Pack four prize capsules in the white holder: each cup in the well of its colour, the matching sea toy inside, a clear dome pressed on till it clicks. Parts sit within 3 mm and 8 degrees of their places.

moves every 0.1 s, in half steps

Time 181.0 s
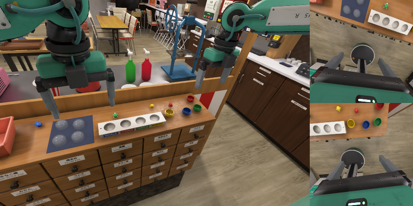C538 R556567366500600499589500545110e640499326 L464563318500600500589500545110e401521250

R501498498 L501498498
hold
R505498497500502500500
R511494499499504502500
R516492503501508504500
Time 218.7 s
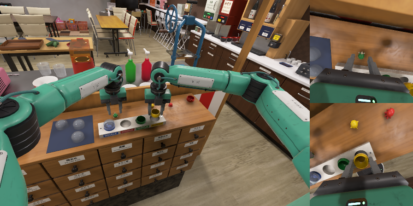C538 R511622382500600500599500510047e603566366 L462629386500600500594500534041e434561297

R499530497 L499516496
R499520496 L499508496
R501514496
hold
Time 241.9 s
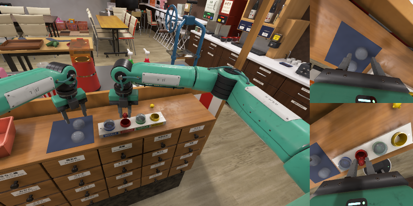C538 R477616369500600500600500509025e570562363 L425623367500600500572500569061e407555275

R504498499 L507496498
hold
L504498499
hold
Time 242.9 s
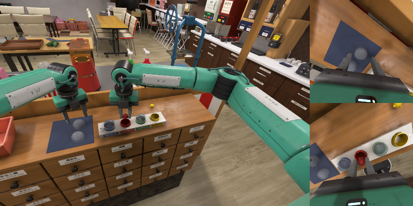C538 R478619369500600500600500509025e571563364 L425624367500600500572500569061e407555276

R499538497 L499536497
R498526499 L501536498
R501516498 L501528496
R503508497 L501518496
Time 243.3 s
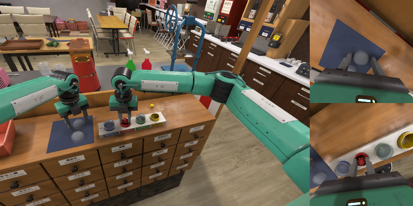C538 R477624370500600500600500509025e570566363 L425631367500600500573500569061e407559276

L501512498
L503508499
hold
hold
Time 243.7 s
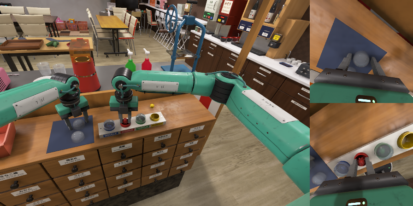C538 R477624370500600500600500509025e570566363 L425633367500600500573500569061e407560276

R501498498500500500507 L501496498502500501481
hold
hold
hold
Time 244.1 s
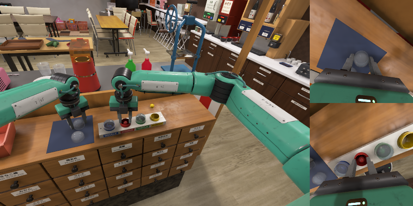C538 R477624369500600500600500509032e570566363 L425633367500600501573500569045e407560276

hold
hold
L503498499500500500496
hold
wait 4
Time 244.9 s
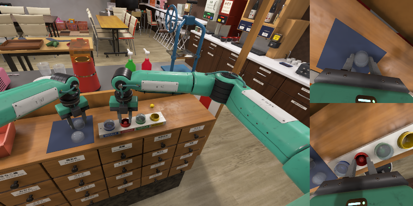C538 R477624369500600500600500509032e570566363 L425633367500600501573500569044e407560276

R504478501
R509458505500502500500 L503494497
R522446522497514503500 L505478497
R539450542492528504511 L513458498
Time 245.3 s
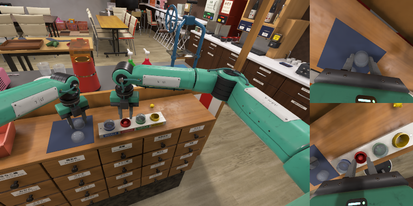C538 R479618371500600499600500505032e572563364 L425631367500600501573499569044e407559276

R555464564487544506500 L538446500
R564480575487554508500 L566444503
R569498579485558508500 L589448504e531470529
R567508578485558508500 L604456504
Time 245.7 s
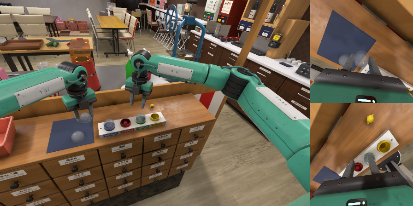C538 R491613387493599491595504469043e584564366 L437620367500600501572500569044e410553278

R565518578485558508500 L609464502
R562522575487558508500 L611472502498500499500
R554526566487558506500 L611480502
R543528554487554506500 L609486502
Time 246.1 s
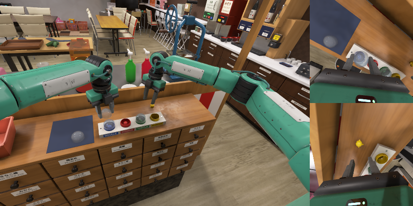C538 R504618403483597485574503432043e595568366 L460615369500600500572500569044e418549285

R527524534489544507500 L598494502
R513520517492534506500 L580502501
R505510504495518503500 L549512499
L521518499
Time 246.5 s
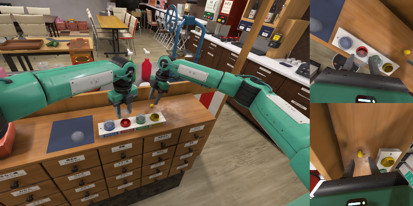C538 R508622408475595484554500416043e599572366 L477615370500600500572501569044e426549291

L505514497
R497498497
hold
hold
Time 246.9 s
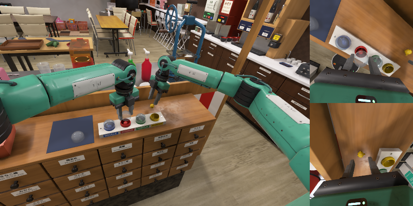C538 R507622408475596484554500416043e599572366 L478617370500600500572500569044e427550292

hold
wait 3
R497496495 L497498497
R496496494 L496498494e502496501
L496498494
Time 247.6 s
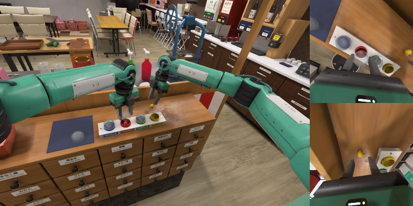C538 R507622408475596484555500416043e599572366 L477617370500600500572500569044e427550292

R499498496
hold
hold
hold
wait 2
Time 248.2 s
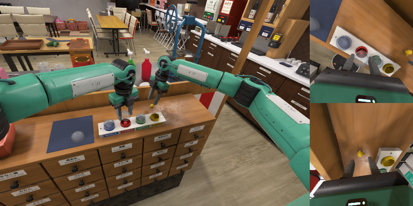C538 R507622408475596484555500416043e599572366 L477617369500600500572500569044e426549291

R503514497 L498518499
R505532497 L497536503
R505536497 L497540503
R503526499 L498526499
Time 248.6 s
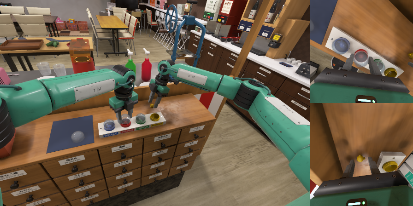C538 R508628408475595484555500416043e600574366 L477624370500600500572500569046e427553292

R501514498 L501514496
R499508496 L501506496502500501490
L501502496
L499500496
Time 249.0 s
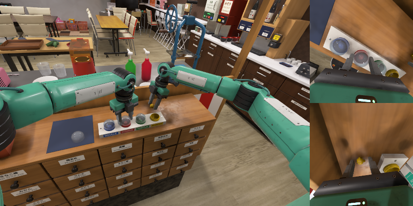C538 R508630408475596484555500416043e600576365 L477625370500600500572500569047e427554292

hold
hold
R499496497502498501481
hold
R501498498501500498500
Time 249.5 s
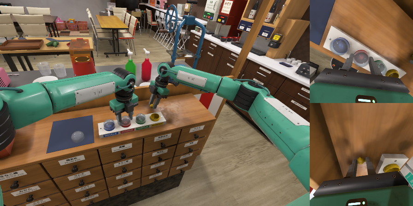C538 R508630408475596484555500417027e600576365 L477625370500600500572500569048e427554292

hold
R499498497500500500500
hold
hold
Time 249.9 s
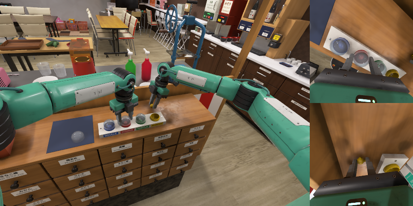C538 R508630408476596484555500416027e599576365 L477625370500600500572500569048e427554292

L501506498
L499514497
L499518496
L499524496
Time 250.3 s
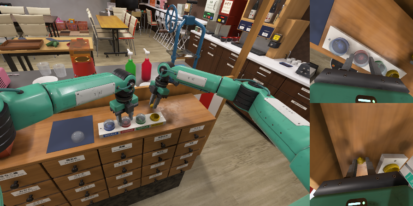C538 R508630408476596484555500416027e599576365 L477626370500600501572500569048e427554292

L499524496
hold
hold
L499510497
L499498496498500499510
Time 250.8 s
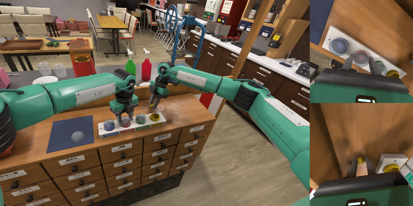C538 R508630408476596484555500416027e599576365 L477626370500600501572500569048e427555293

L499494496
hold
hold
R502496494 L499494496
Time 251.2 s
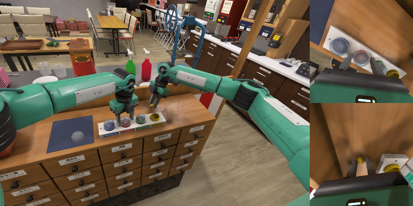C538 R508630408476596484555500417027e599576365 L477626370500600500572500569058e427554292

R499482496 L499476497
R500466494500498500500 L497456497
R502450480505484497500 L480444489
R506442462510464495500 L457444478500500500503
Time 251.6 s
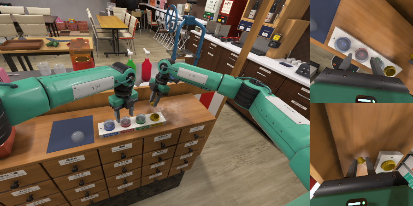C538 R508624406477596484559501419027e600573366 L476619369500600500572500569058e425551291

R503442444515446492500 L427460466
R504452430516434490500 L405484455
R506462422516428488500e502470501 L394504451e433500441
R506472422518428489500e504472501 L396510452e437504440
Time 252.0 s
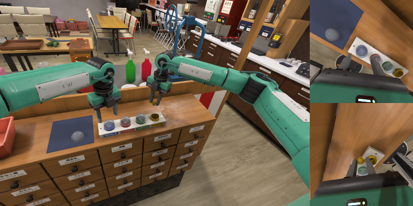C538 R509614393489599488588504453027e602566366 L458614361500600500572500569061e413548280

R508488429518428491500 L398514452e442508439
R508504442516430490500 L402520453
R505514466513442492500 L412522461
R502518486510458495500 L428524468
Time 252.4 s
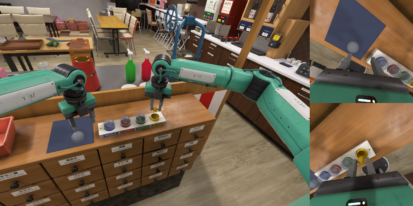C538 R511614382499600498600501501027e603564366 L437618352500600500572500569061e401550267

R501512498505478497500 L452524478
L475520488
L492510493
hold
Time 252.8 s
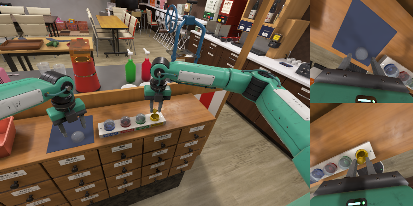C538 R511616382500600500599500511027e603564366 L430623349500600500572500569061e398552262

hold
L501498498
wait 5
R504500499 L504498499
hold
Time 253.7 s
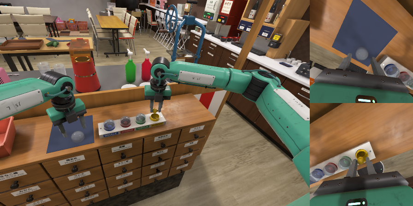C538 R511616382500600500599500510027e603564366 L430623349500600500572500569061e398552262

hold
hold
hold
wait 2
R504516499 L501512498
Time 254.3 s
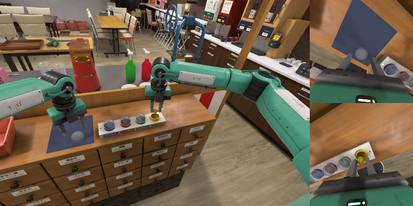C538 R511616382500600500599500510027e603564366 L431623349500600500572500569061e398552263

R506534502 L501526498
R504538501 L503536499
R502526501 L502534501
R501514498 L501528498
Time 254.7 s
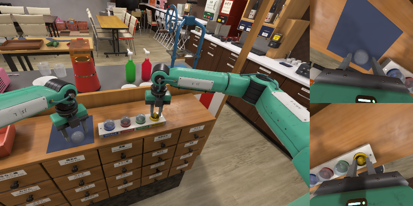C538 R512624383500600500599500510027e604567366 L431630350500600500572500569061e398556263

R501506496 L501520498
L501512496
R501500498 L501506498
L501502498
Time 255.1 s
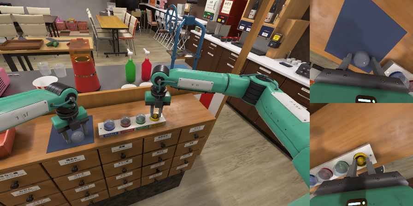C538 R512624382500600500599500510027e604568366 L430633349500600500572500569061e398558264

L503500499
R501498498500500500510 L503498499500500500481
R503498499500500500507
hold
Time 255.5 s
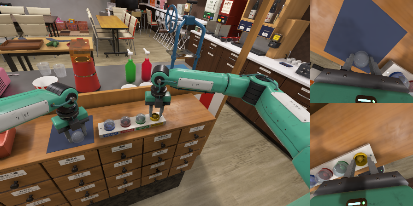C538 R512624383500600500599500510034e604568366 L431633350500600500572500569046e398558264

hold
hold
hold
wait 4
R501492498500500500486
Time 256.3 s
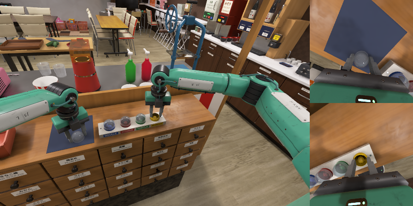C538 R512624383500600500599500510034e604568366 L431633350500600500572500569045e398558264

R499484497504500501466
R497478497521500507500
R494480498537498514500
R495486496547498517500
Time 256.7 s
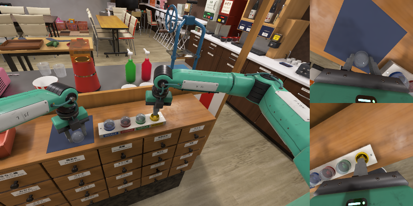C538 R511621383493598518599505511000e607566365 L431633350500600500572500569045e398558264

R499492496551500519500
R499500496545500517500
R501508496536500514500
R501514498520500509500
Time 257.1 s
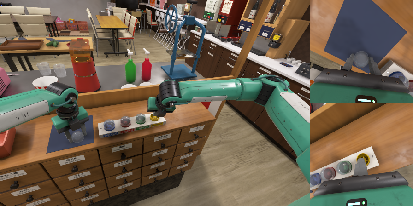C538 R511622382483587546598512513000e612567364 L431633350500600500572500569045e398558264

R501518498
R501514498
R501510498
R501504498
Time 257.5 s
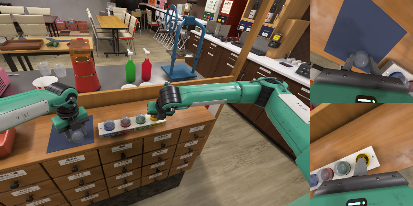C538 R511624382483587547598513513000e613569364 L431633350500600500572500569045e398558264

hold
R500500500
R499500502
R499500502
